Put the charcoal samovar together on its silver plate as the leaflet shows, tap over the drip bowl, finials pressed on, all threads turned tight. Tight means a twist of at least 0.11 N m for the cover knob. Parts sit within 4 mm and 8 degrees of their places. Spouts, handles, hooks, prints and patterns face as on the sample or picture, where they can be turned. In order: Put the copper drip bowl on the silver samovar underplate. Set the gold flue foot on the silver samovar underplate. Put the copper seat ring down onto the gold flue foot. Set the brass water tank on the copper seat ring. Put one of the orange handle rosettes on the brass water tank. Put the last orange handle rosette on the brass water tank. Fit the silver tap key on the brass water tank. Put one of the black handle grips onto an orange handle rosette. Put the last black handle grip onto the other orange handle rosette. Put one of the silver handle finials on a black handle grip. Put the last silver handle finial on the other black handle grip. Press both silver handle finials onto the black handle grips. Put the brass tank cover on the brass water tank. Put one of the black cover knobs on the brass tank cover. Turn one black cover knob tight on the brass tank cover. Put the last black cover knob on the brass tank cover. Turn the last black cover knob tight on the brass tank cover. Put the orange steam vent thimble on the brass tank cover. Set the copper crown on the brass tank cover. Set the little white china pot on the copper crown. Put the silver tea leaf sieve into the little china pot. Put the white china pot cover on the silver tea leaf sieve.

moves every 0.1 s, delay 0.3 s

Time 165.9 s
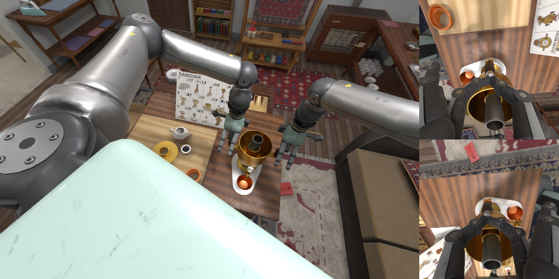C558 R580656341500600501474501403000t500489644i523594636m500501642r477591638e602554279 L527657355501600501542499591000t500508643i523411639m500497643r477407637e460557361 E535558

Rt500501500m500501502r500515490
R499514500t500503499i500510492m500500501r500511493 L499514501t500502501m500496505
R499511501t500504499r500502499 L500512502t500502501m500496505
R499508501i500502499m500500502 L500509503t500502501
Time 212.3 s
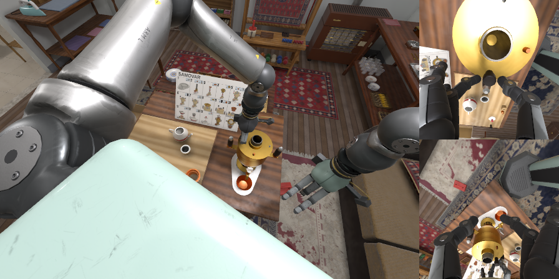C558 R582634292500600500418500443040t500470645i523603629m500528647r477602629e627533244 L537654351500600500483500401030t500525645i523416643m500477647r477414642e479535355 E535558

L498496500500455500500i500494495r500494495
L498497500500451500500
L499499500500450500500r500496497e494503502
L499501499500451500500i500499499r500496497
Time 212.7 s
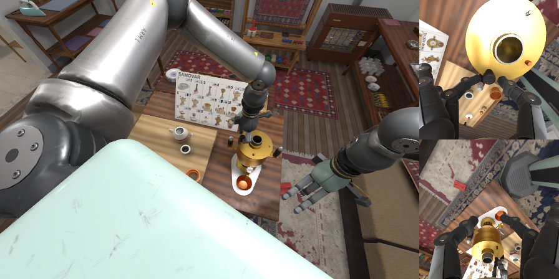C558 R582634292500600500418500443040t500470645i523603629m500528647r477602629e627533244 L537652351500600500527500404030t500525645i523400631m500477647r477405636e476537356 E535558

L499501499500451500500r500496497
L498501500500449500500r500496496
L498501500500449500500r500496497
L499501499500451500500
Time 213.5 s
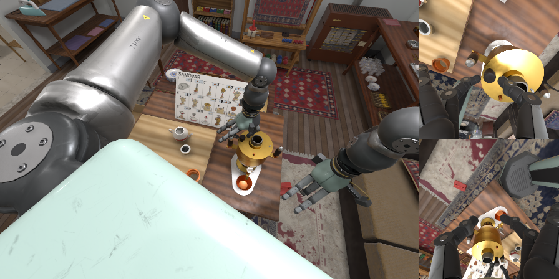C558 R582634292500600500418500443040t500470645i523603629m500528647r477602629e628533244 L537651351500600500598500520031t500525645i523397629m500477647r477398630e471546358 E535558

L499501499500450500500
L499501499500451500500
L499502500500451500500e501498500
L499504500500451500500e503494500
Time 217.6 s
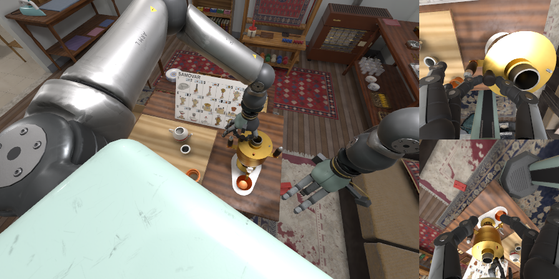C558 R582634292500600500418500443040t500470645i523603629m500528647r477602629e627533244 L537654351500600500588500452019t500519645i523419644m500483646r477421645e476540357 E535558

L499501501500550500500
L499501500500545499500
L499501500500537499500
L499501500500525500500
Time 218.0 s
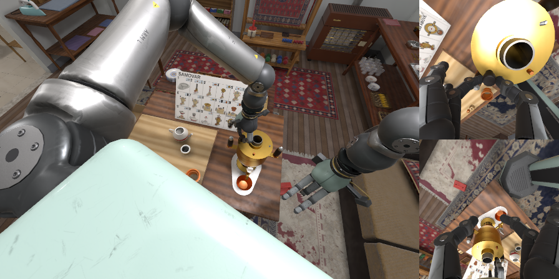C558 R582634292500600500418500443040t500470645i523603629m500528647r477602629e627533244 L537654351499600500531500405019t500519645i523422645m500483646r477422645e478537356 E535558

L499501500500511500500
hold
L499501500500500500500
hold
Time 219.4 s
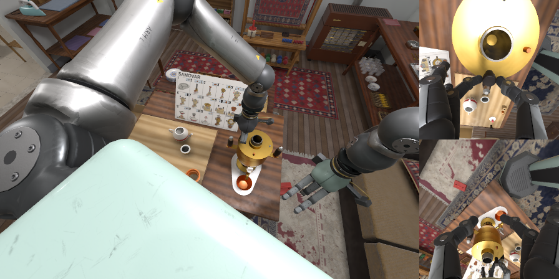C558 R582634292500600500418500443040t500470645i523603629m500528647r477602629e627533244 L537654351500600500483500402023t500522645i523423645m500481646r477422645e480534354 E535558

L498499500500493500500i500486492r500483491
L498497500500481500500i500486492r500484490
L498496499500469500500i500487491r500488491
L499496499500459500500i500490492r500492493
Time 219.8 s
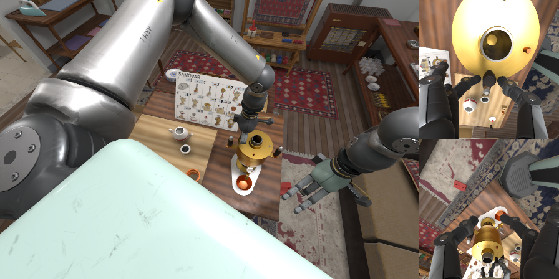C558 R582634292500600500418500443040t500470645i523603629m500528647r477602629e627533244 L537654351500600500483500402030t500525645i523418644m500477646r477418643e480534354 E535558

L499497500500454500500i500493494
L499498500500451500500r500497497
L499499499500450500500e495505502
L498500499500451500500r500499499
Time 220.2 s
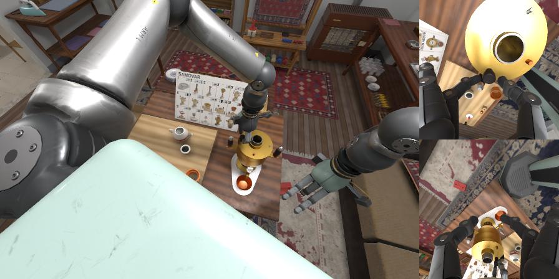C558 R582634292500600500418500443040t500470645i523603629m500528647r477602629e627533244 L537652351500600500526500404030t500525645i523402633m500477646r477401632e477536355 E535558

L498501499500452500500
L499501500500451500500
L499501500501451500500
L499501499501452500500e497503501
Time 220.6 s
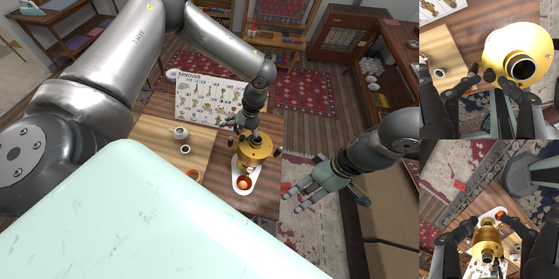C558 R582634292500600500418500443040t500470645i523603629m500528647r477602629e627533244 L537651351500600500585500447030t500525645i523398630m500477646r477398629e474540357 E535558

L499501499500451500500
L499500499500451500500
L499500499500451500500
L499501500500451500500
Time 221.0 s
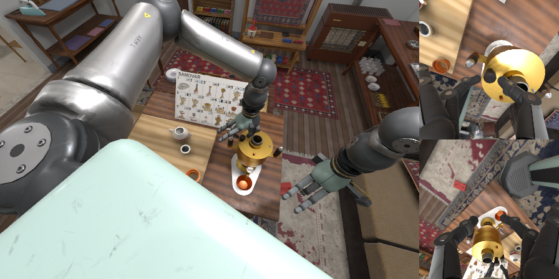C558 R582634292500600500418500443040t500470645i523603629m500528647r477602629e627533244 L537651351500600500598500519030t500525645i523398630m500477646r477398629e472545358 E535558

L499502500500451500500
L499502500500450500500e498505501
L499502499500450500500
Re500496498 L499504499500450500500e500501500
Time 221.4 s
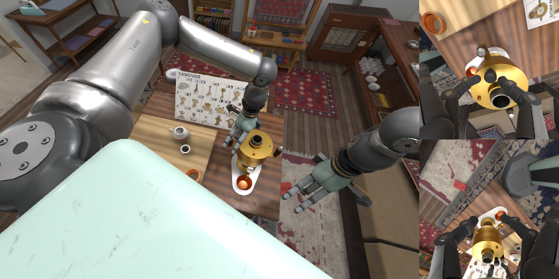C558 R582634292500600500418500443040t500470645i523603629m500528647r477602629e627533244 L537651351500600500560500580030t500525645i523398630m500477646r477398629e470549358 E535558

L499506500500456500500e503496500
L500506500500464500500e503497499
L499504500500476500500
hold
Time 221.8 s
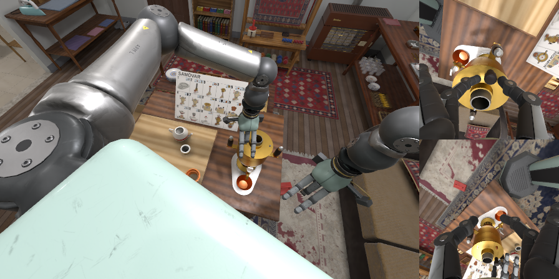C558 R582634292500600500418500443040t500470645i523603629m500528647r477602629e627533244 L537652351500600500488500599030t500525645i523398630m500477646r477398629e470553359 E535558

L498501500500498499500
hold
hold
hold
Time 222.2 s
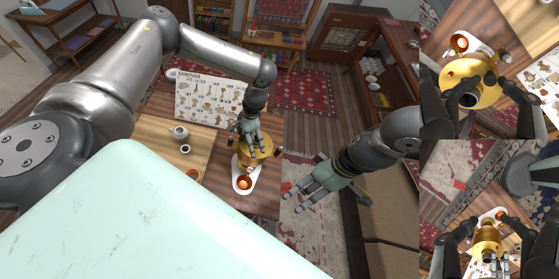C558 R582633292500600500418500443040t500470645i523603629m500528647r477602629e627533244 L537652351500600500453500588030t500525645i523398630m500477646r477398629e470553358 E535558

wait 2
Lt500496500m500503500
Lt500495500m500504500
Lt500495500m500504500
Lt500499500m500504500
Lm500504500
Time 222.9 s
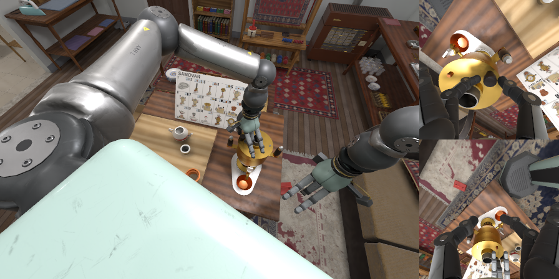C558 R582633292500600500418500443040t500470645i523603629m500528647r477602629e627533244 L537653351500600500452500588029t500525645i523398630m500478646r477398629e470553359 E535558

Lm500504500
Lt500494498i500501501m500506498r500501501
Lt500489496i500505504m500512495r500503503
Lt500485494i500506505m500518492r500506505
Lt500486495i500506505r500506505
L499500500500507500500i500506505r500506505
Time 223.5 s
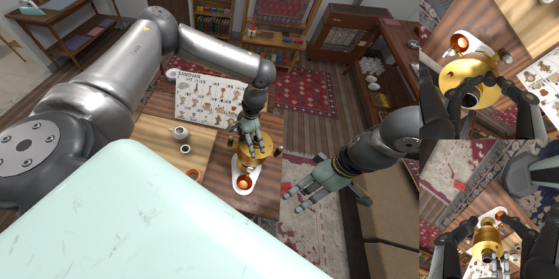C558 R582633292500600500418500443040t500470645i523603629m500528647r477602629e627533244 L537653351500600500452500588021t500522645i523398630m500483647r477398629e470553359 E535558

L499500500500519500500i500506505r500506505
L499500500500532500500i500507505r500507505
L499500500501543500500i500505503r500507504
L498500500501549500500r500507504e505483499
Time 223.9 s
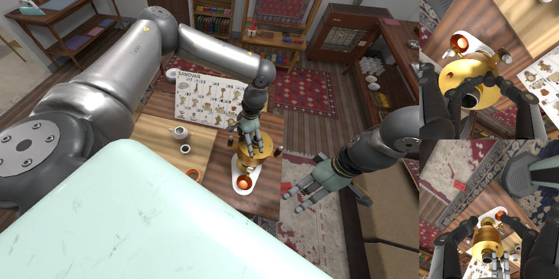C558 R582633292500600500418500443040t500470645i523603629m500528647r477602629e627533244 L537653351500600500456500590019t500520644i523404635m500483646r477404635e470553359 E535558

L498501499500551500500i500503502r500507504
L499501500500550500500i500505503r500507504
L498501500500550500500r500507503
L498500500500551499500i500502501r500505502e503482498
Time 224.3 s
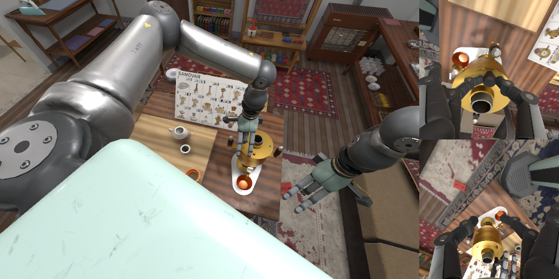C558 R582634292500600500418500443040t500470645i523603629m500528647r477602629e627533244 L537653351500600500515500599019t500520644i523412640m500483646r477413640e471550358 E535558

L498501500500552499500i500502501r500504502
L499500500500551500500
L499500500500550500500
L499501500500550500500
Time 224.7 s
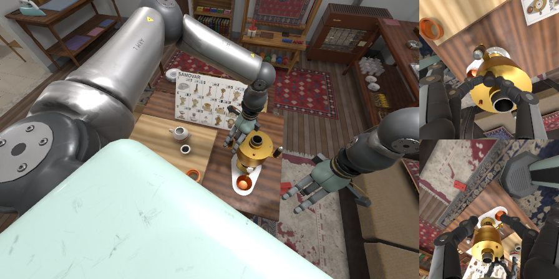C558 R582634292500600500418500443040t500470645i523603629m500528647r477602629e627533244 L537654351500600500579500561019t500520644i523416643m500483646r477421644e473545358 E535558

L499500500500551500500
L499500500500550500500e503491498
L499501500500550499500
L499501500500551499500e498497500
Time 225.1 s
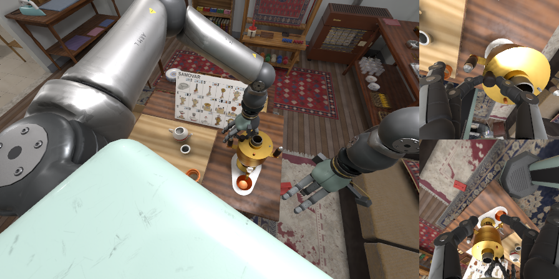C558 R582634292500600500418500443040t500470645i523603629m500528647r477602629e627533244 L537654351500600500599500488019t500520644i523417643m500483646r477423645e476541357 E535558

L499500500500551500500
L499501500500546500500
L499501500500538500500
L499500499500525500500
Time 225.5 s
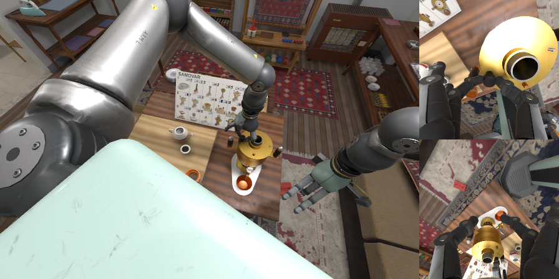C558 R582634292500600500418500443040t500470645i523603629m500528647r477602629e627533244 L537654351500600500563500422019t500520644i523417643m500483646r477423645e476539356 E535558

L498500499499511500500
hold
L498501500500501499500
hold
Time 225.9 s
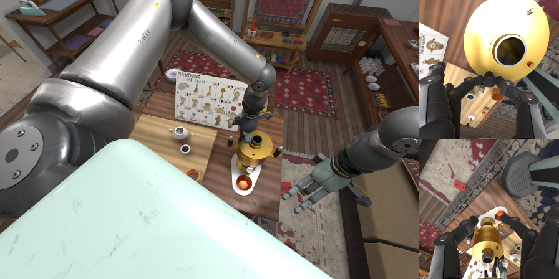C558 R582634292500600500418500443040t500470645i523603629m500528647r477602629e627533244 L538654351500600501512501401018t500519644i523417643m500483646r477423645e478536355 E535558

L498501499500500500500
hold
hold
L499501499500514500500
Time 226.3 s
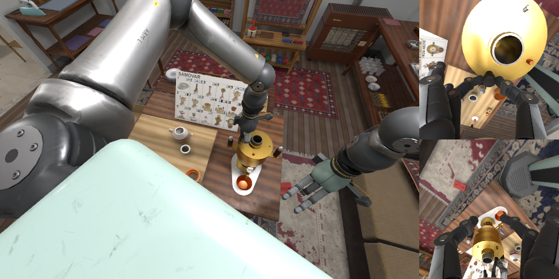C558 R582634292500600500418500443040t500470645i523603629m500528647r477602629e627533244 L538654351500600500509500400018t500519644i523417643m500483646r477423645e478536355 E535558

L499501499500525500500
L499501499500518499500
L499501499500507499500
L498501500500502500500
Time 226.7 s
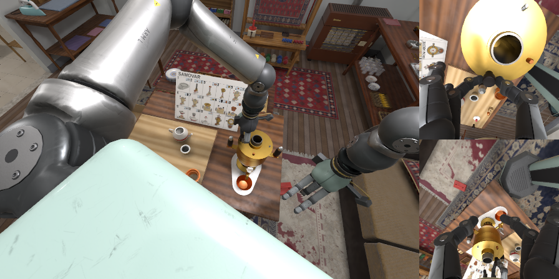C558 R582634292500600500418500443040t500470645i523603629m500528647r477602629e627533244 L538654351500600500501500400018t500519644i523417643m500483646r477423645e479536355 E535558

hold
hold
L499501499
hold
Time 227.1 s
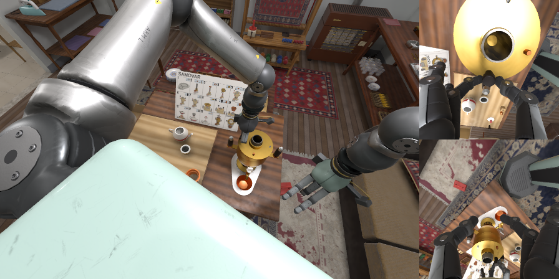C558 R582634292500600500418500443040t500470645i523603629m500528647r477602629e627533244 L538654351500600500485500401019t500519644i523417643m500482646r477423645e479535354 E535558

hold
Lt500494499m500510497
Lt500499500m500501500
Lt500501500m500499500
hold
Lt500501500
Lt500502500m500500499
Lt500504500m500498500
Lm500498500
Lt500502500
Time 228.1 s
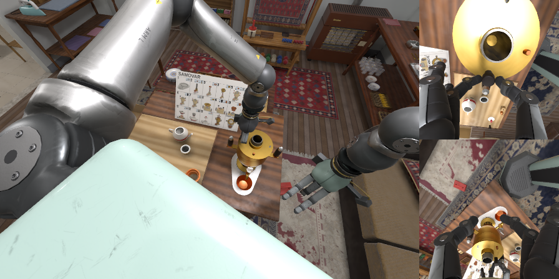C558 R582634292500600500418500443040t500470645i523603629m500528647r477602629e627533244 L538654351500600500484500401023t500520645i523417643m500479647r477423645e479535354 E535558

Li500495497r500494497
L498499500500494500500t500501500i500489493r500486492
L498497500500483500500i500485490r500481488
L498497500500472500500m500499500r500485490
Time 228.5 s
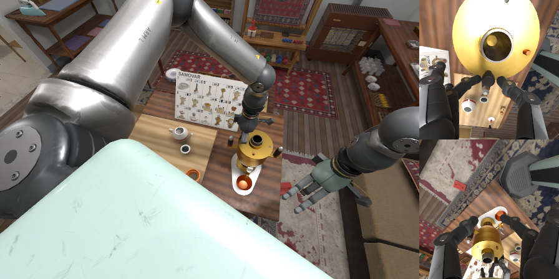C558 R582634292500600500418500443040t500470645i523603629m500528647r477602629e627533244 L538654351500600500484500401028t500523645i523417643m500478646r477423645e479535355 E535558

L498499500500463500500t500501500i500492493r500488491
L498502500500462500500i500495495r500493495
L498504499500468500500r500495496
L499504499500479500500i500498498
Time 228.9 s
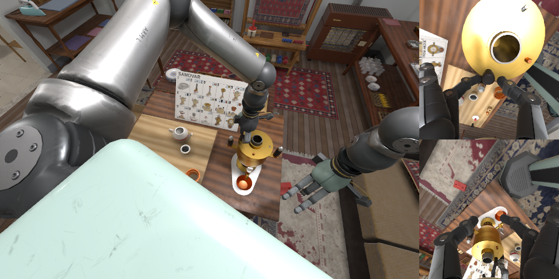C558 R582634292500600500418500443040t500470645i523603629m500528647r477602629e627533244 L537652351500600500515500401029t500524645i523402633m500477646r477404634e478536355 E535558

L499502500500490500500
L499501500
Li500497498
hold
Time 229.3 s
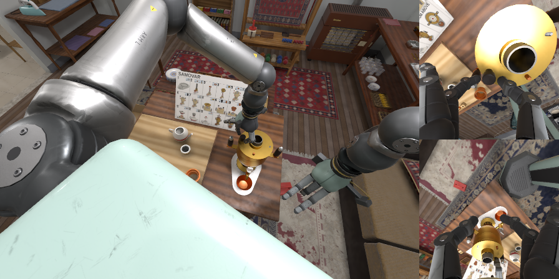C558 R582634292500600500418500443040t500470645i523603629m500528647r477602629e627533244 L537653351500600500554500416030t500525645i523403634m500477646r477398630e476540356 E535558

Li500496497
Li500495496
hold
hold
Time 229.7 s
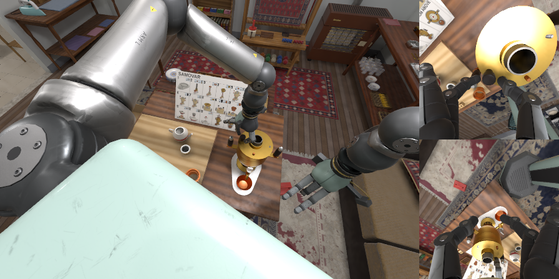C558 R582634292500600500418500443040t500470645i523603629m500528647r477602629e627533244 L537653351500600500555500416030t500525645i523401632m500477646r477398629e476540356 E535558

L500500501
L500500503
L500501502
hold
hold
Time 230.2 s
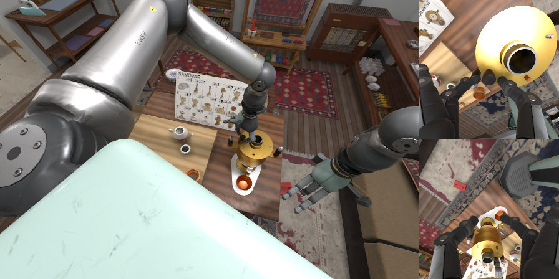C558 R582634292500600500418500443040t500470645i523603629m500528647r477602629e627533244 L537653351500600500555500416030t500525645i523398629m500477646r477398629e476540356 E535558

hold
Lt500497500m500503500
Lt500495500m500505500
hold
Lt500495500m500505500
Lt500501500m500505500
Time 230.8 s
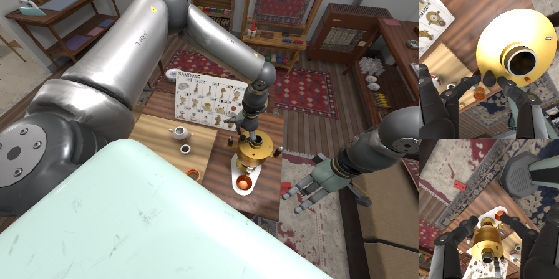C558 R582634292500600500418500443040t500470645i523603629m500528647r477602629e627533244 L538653352500600500555500416028t500524645i523397629m500478646r477398629e476540356 E535558

Lt500499500m500501500
Lt500494498i500502502m500508497r500502502
Lt500489496i500505504m500514494r500506505
Lt500486495i500506505m500518492r500506505
Li500506505r500506505
L498500499500508499500i500506505m500518493r500506505
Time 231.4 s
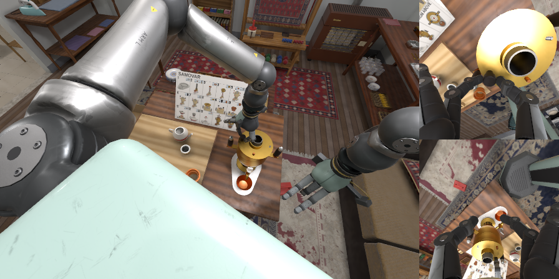C558 R582634292500600500418500443040t500470645i523603629m500528647r477602629e627533244 L538653352500600500555500416020t500521645i523398630m500483646r477399630e476540356 E535558

L497501498500521499500i500506505r500507505
L497501497500522500500i500507505r500507505
Lr500506504
L499501499500503500500r500506503
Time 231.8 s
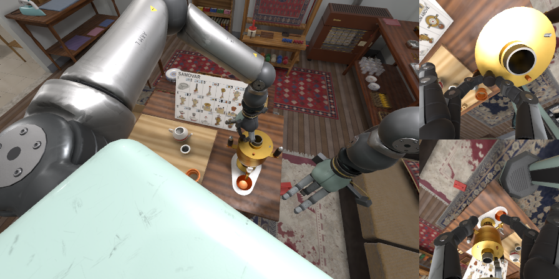C558 R582634292500600500418500443040t500470645i523603629m500528647r477602629e627533244 L538653352500600500547500412019t500520645i523405636m500483646r477406636e476540356 E535558

L499501499i500502501r500504502
Li500502501r500503502
Li500503502r500505502
Li500504502r500504502
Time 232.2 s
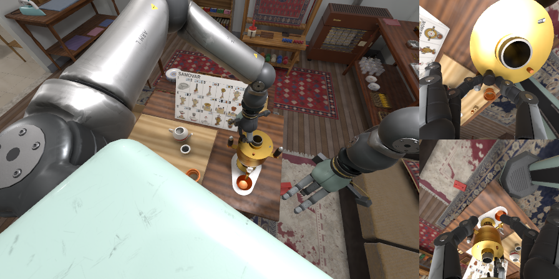C558 R582634292500600500418500443040t500470645i523603629m500528647r477602629e627533244 L537653351500600500533500405018t500519644i523411640m500483646r477414642e477539356 E535558

hold
Li500501501r500503501
Li500502501
hold
Lt500494498i500501500m500510497r500499500
L499502499t500501500i500498499m500501500r500498499
Lm500499500
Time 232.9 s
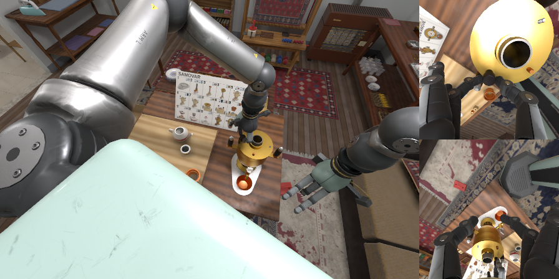C558 R582634292500600500418500443040t500470645i523603629m500528647r477602629e627533244 L537653351500600500533500405018t500519644i523417643m500483646r477422645e477539356 E535558

Lt500501500
Lt500501500
Lt500502500m500500499
L498497500t500505500i500499499m500496499r500498499
L497490500500499500500t500509500i500491494m500492499r500489494
L492486500500495500500t500511500i500489493m500488500r500486492
L483488501500489500500t500510500i500488492r500487491e484485501
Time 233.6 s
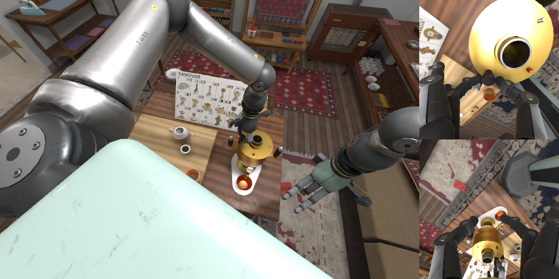C558 R582634292500600500418500443040t500470645i523603629m500528647r477602629e627533244 L537654351500600500532500405023t500521645i523415643m500479647r477420644e477539356 E535558

L473495502500481500500t500507500i500491493r500488491
L463505503500474500500r500491493
L456512503500469499500i500496497e455513507
L453514503500466499500i500496496r500497497e450519505
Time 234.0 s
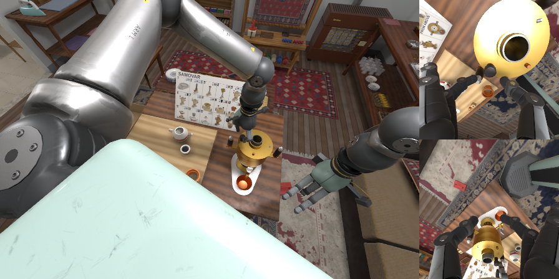C558 R582634292500600500418500443040t500470645i523603629m500528647r477602629e627533244 L534649351500600500540500408043t500530645i523405636m500469646r477408637e472535356 E535558

L452514503500465500500e452518501
L453514502500466500500e448519498
L453514502500466500500r500499500e450518494
L452515503499465500500i500499499e452513490
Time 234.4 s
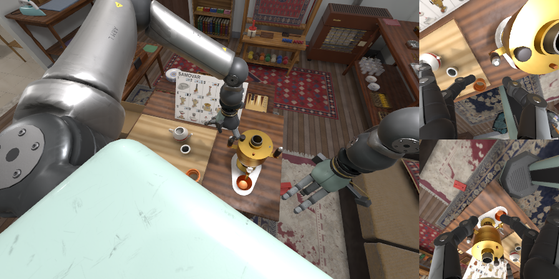C558 R582634292500600500418500443040t500470645i523603629m500528647r477602629e628533244 L516652353500600500576500435049t500534645i523400632m500467646r477399630e454541359 E535558

L453514503499466500500e456507488
L453514503500466500500
L453515504500465500500e454510481
L452515503500465500500e452514476
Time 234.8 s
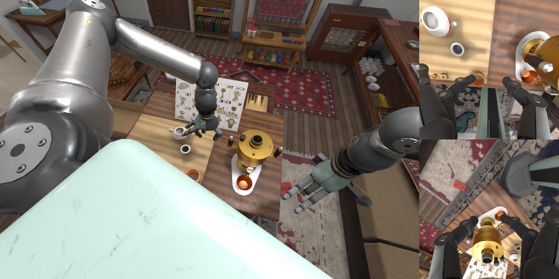C558 R583633292500600500418500443040t500470645i523603629m500528647r477602629e628533244 L496657354500600500599500483049t500534645i523398629m500467646r477397629e432549357 E535558

L452513503500465500500e457508475
L453514503500466500500
L454515504500466500500
L454514504500466500500
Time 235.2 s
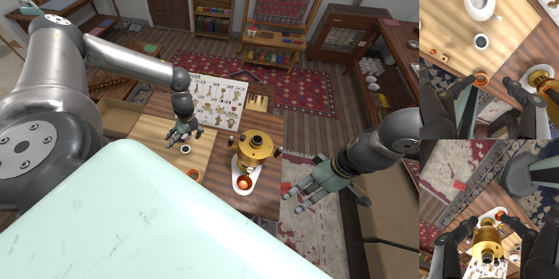C558 R583634292500600500418500443040t500470645i523603629m500528647r477602629e628533244 L475664356500600500594500535049t500534645i523398629m500467646r477398629e412555348 E535558

L454514504500467500500
L453515503499466500500
L452515503499465500500
L453514504500466500500
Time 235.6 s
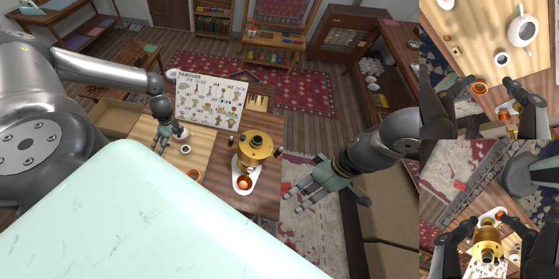C558 R583634292500600500418500443040t500470645i523603629m500528647r477602629e628533244 L455669357500600500563500578049t500534645i523398629m500467646r477398629e397557337 E535558

L454515504500466500500
L453515504500466500500
L453515505500466500500
L454515504500467500500
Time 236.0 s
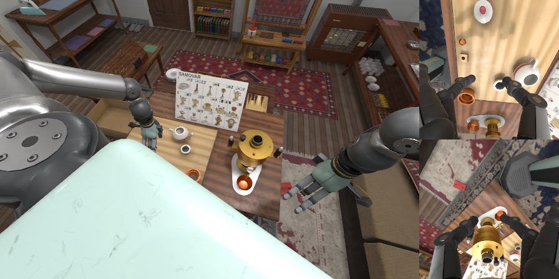C558 R583634292500600500418500443040t500470645i523603629m500528647r477602629e628533244 L434675359500600500515500599049t500534645i523398629m500467646r477398629e387557327 E535558

L452515504500466500500
L453514504500466500500
L452515504499465500500
L452515504499465500500e498496499
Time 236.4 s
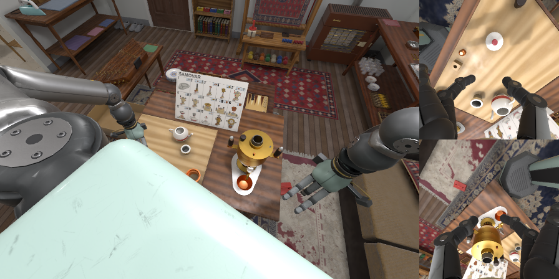C558 R583634292500600500418500443040t500470645i523603629m500528647r477602629e628533244 L413681360500600500463500593049t500534645i523398629m500467646r477398629e382556320 E535558

L454514504500466500500e500495502
L456514504500468500500e502498503
L461516504500472500500
L471519503500479500500
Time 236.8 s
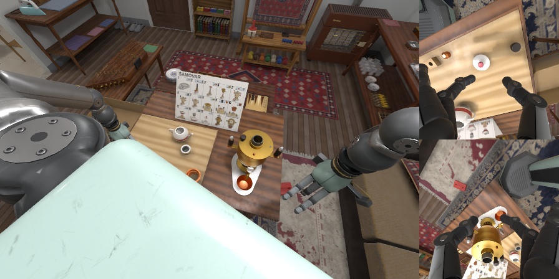C558 R583634292500600500418500443040t500470645i523603629m500528647r477602629e629533244 L393687362500600500421500561049t500534645i523398629m500467646r477398629e382555319 E535558

L481520502500486501500
L491518501500493501500
L497513500
L499507500
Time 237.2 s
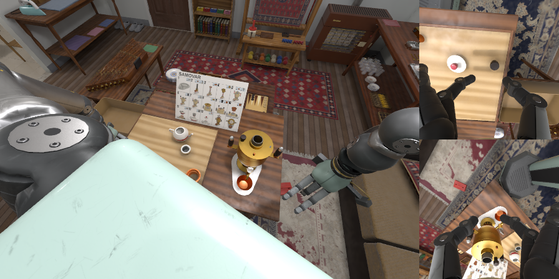C558 R583634292500600500418500443040t500470645i523603629m500528647r477602629e629534244 L376693363501600500403501523049t500534645i523398629m500467646r477398629e385558324 E535558

hold
hold
hold
hold
